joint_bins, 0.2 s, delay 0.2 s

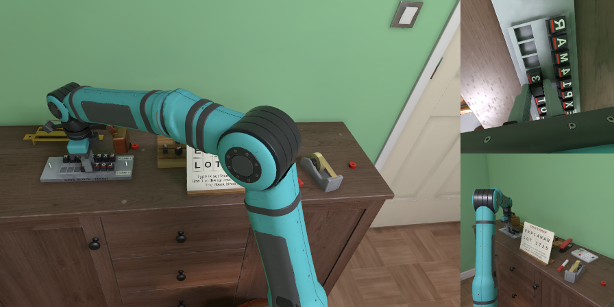R joints -56 17 91 -3 72 141, 496 619 43, 4 -3 -100, 99 10 4, 21. Camera -250 284 745, 76 -9 -64, -4 -99 9

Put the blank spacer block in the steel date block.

128 128 128 128 128 128 0
